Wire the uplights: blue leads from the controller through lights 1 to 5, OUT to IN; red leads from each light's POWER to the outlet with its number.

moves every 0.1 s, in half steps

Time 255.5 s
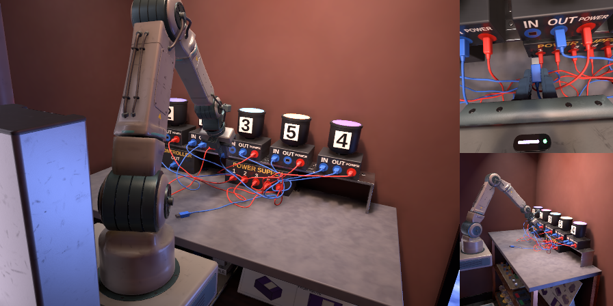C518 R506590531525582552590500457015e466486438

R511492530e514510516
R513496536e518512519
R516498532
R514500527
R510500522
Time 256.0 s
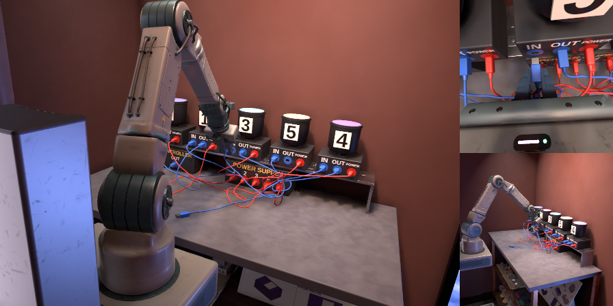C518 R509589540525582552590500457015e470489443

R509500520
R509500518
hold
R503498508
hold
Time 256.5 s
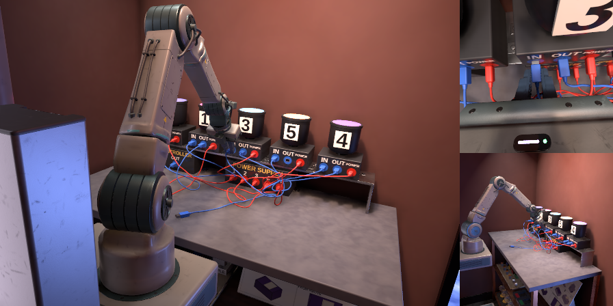C518 R510589542524582551590500457015e471491445

hold
R504500511
R509500518504500499500
R509500520506500498500
R510500522508500497500
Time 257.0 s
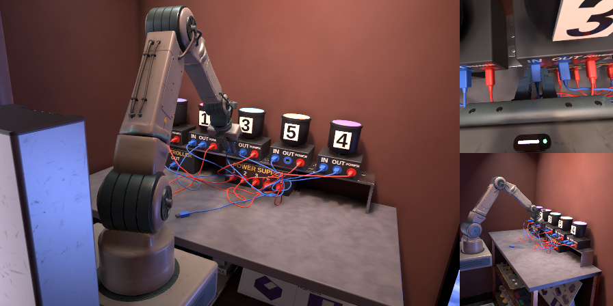C518 R511589544525582552590500457015e472491446

R508500516502500499500
R508498516496500501500
hold
hold
hold
R503500509
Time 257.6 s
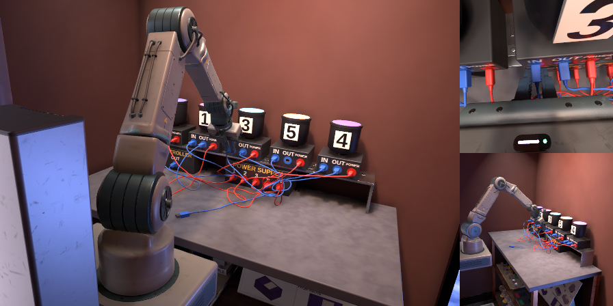C518 R511589544524583550590500457015e472492447

R501500504506500498500
R500500500
R499500498
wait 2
R499498498
R497498497
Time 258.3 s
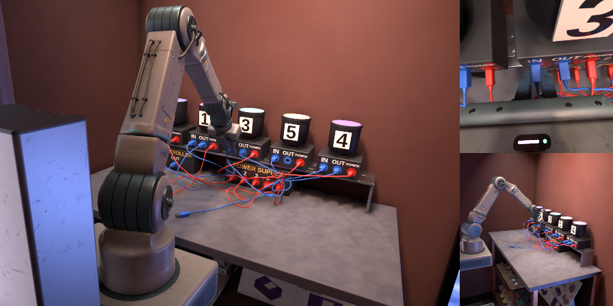C518 R511589544525582552590500457015e472491446

hold
R496498495
hold
hold
R496498495500500500515
hold
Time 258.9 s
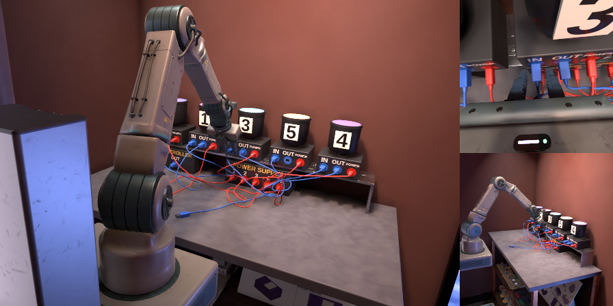C518 R511589543525582552590500457030e471491446

hold
hold
R499488492500498500500
R492468477500496500500
R482458462500484500500
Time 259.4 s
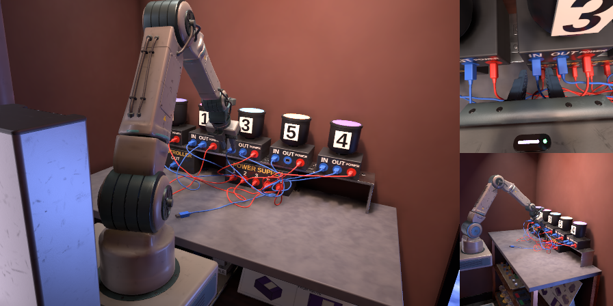C518 R509585540523582553592500460030e471489442

R472464451498464501500
R469476445498450501500e562472424
R469492445500444500500e563482434
R469508450501442502500e563492450
R471516455501440502500
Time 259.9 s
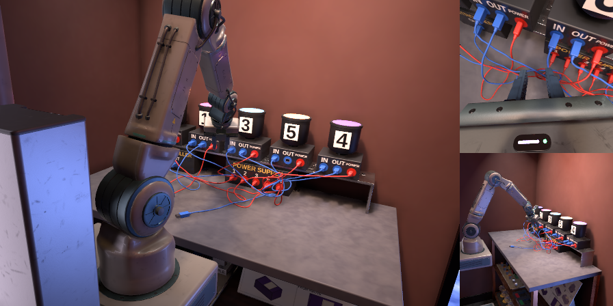C518 R501582526496582557600500507030e485482424

R475520460501440502500
R476520462501440502500
R476522462501440502500
R477522461500440500500
R478522463500440500500
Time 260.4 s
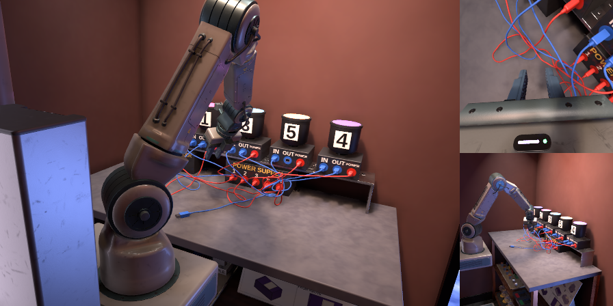C518 R494588515466582546580499560030e503487418

R478522463498442501500
R480524463498442501500
R481524460500440500500
R481522460500440500500
R482524457500442500500
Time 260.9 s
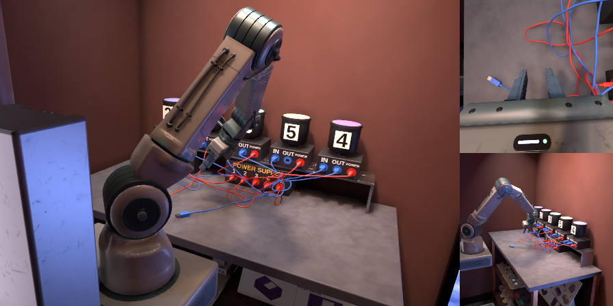C518 R488594505447582521536500593030e515494421

R482524457500442500500
R484526457498442501500
R483526453498442501500e514524527
R482528451500442500500
R481530447500442500500
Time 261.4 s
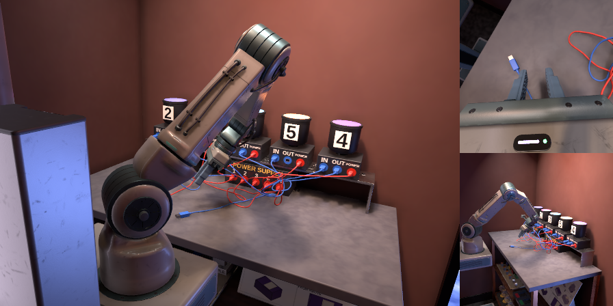C518 R484602492444582490482500598030e521501427

R480534444500444500500
R480536444500454500500
R480534445500470500500
R486524461500484500500
R494510483
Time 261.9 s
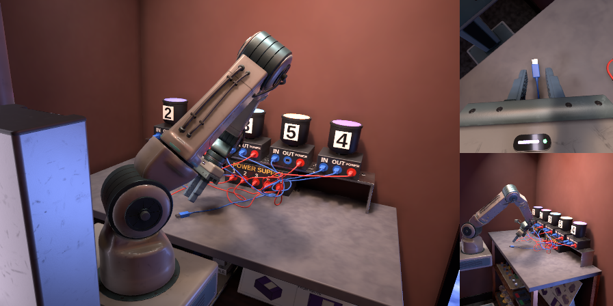C518 R479610479449582473452500588030e522504430

hold
hold
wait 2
R501500502
R501502502
R501502502
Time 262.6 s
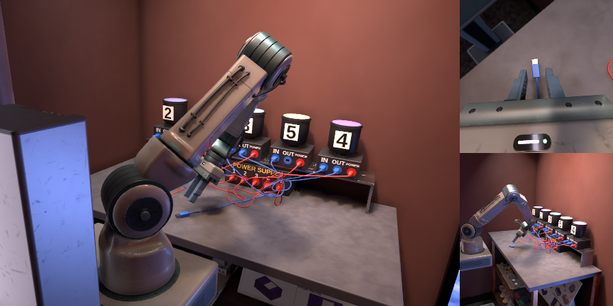C518 R479610479449582473452500588030e523505430

hold
hold
hold
R494524494500496500500
R487550488500494500500
R488558490500496500500
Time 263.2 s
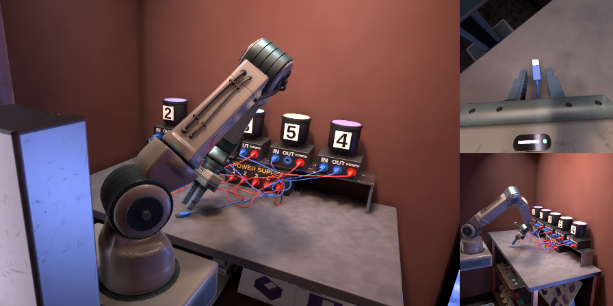C518 R477617478450582471450500587030e524508433

R491550493500498500500
R496532495
R498514501
R500504500
R500504500500500500470
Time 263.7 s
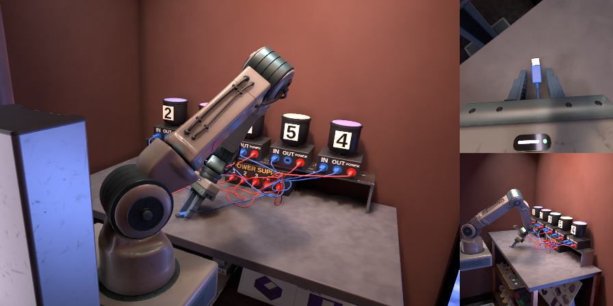C518 R477623477450582471450500586030e526512436

hold
hold
hold
hold
hold
R500480506
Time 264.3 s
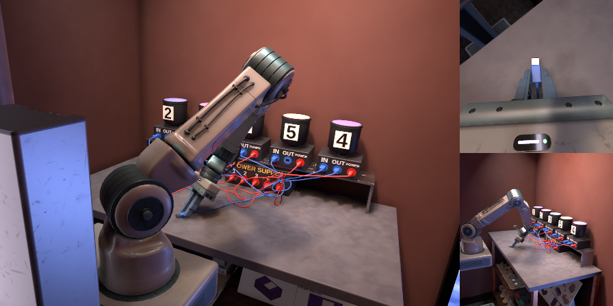C518 R477622477450582471450500586015e526512436

R502454510502502499500
R502434512500514500500
R501428515500528500500
R497430522500538500500
R493434528500544500500
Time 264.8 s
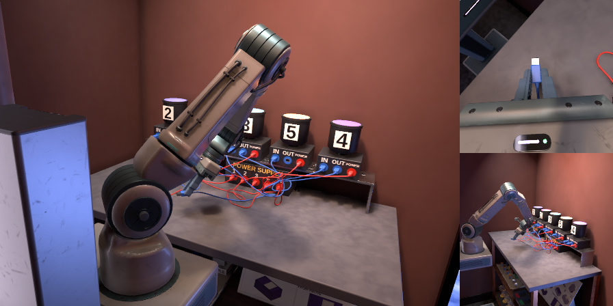C518 R477605482446582483470500596015e521501427

R489442534498548501500
R488450536500552500500
R485458542501552502500
R482464543501552502500
R480470545500554500500
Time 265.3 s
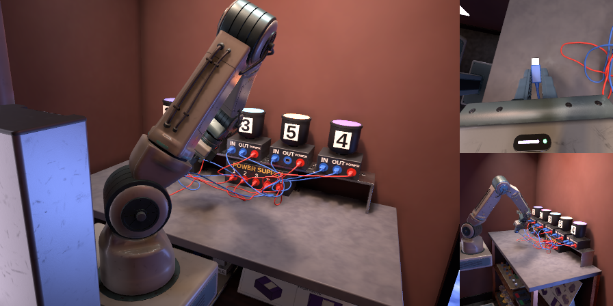C518 R473592493444582511519500598015e512491418

R481474547500554500500
R479480548500554500500
R481484547500554500500
R478484546502554499500
R481486547502554499500
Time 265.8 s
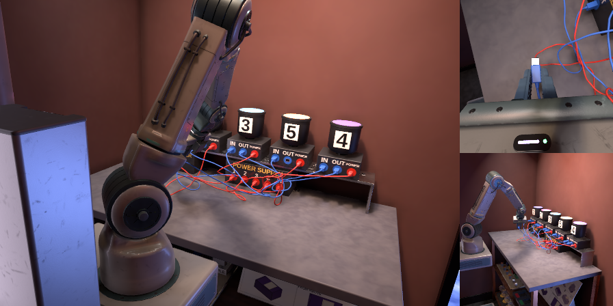C518 R467587506457582537565500576015e499484416

R481488547500554500500
R480490545500554500500
R480492544500552500500
R480494544500550500500
R482494538500544500500
